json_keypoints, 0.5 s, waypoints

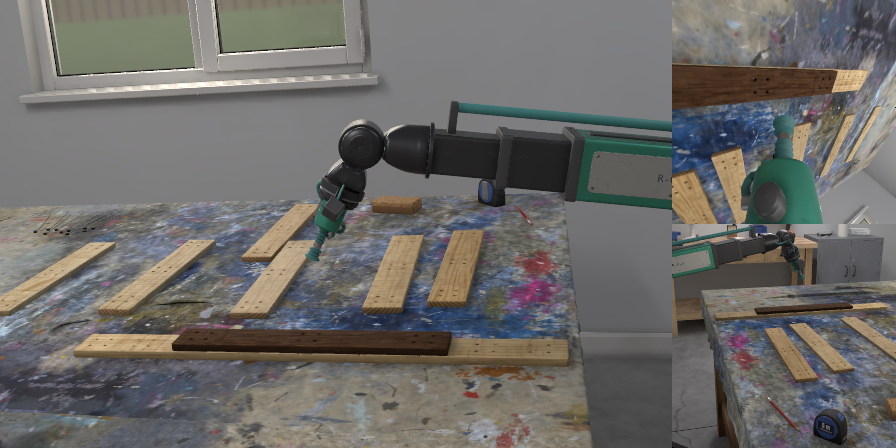R 629 -430 158, 38 -26 -89, 81 -36 46, 40. Camera 1311 743 577, -51 -82 -26, -83 55 -8
{"arm": {"points": [582.8, -398.6, 264.7, 604.3, -418.7, 144.6, 653.0, -440.6, 171.9]}}

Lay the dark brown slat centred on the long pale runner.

{"done": true}
